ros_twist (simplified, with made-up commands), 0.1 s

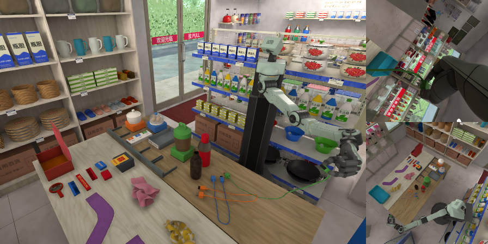R 914 293 450, 54 -83 -12, 84 54 1, 10, tips 20 36 148, 21 76 150, 8 54 76, -14 52 68. Base. Camera 1729 -18 1043, -80 -34 -49, -39 92 -1

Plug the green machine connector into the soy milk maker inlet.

twist: {linear: {x: 0.005, y: -0.008, z: 0.090}, angular: {x: -0.05, y: -0.02, z: 0.04}}
gripper: {position: 0.000}
thumb: {thumb_x: 0.000, thumb_y: 0.000, thumb_z: 0.000}
index: {index_x: 0.000, index_y: 0.000, index_z: 0.000}
middle: {middle_x: 0.000, middle_y: 0.000, middle_z: 0.000}
ring: {ring_x: 0.000, ring_y: 0.000, ring_z: 0.000}
cmd_vel: {linear: {x: 0.000, y: 0.000}, angular: {z: 0.00}}
